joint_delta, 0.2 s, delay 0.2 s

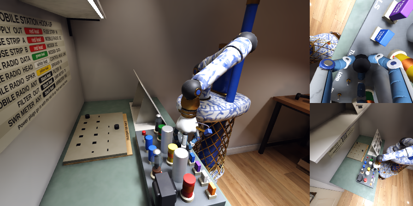R joints -82 55 -59 102 59 56 13, 429 319 69, 5 4 -100, 96 -27 3, 33, tips 0 -24 146, 22 13 146, -21 12 146. Torso joints 577. Base. Camera 795 711 497, -45 -80 -40, -88 48 3

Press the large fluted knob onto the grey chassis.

R499499498499498503503506t500496500i503502500m497502500 B500500500
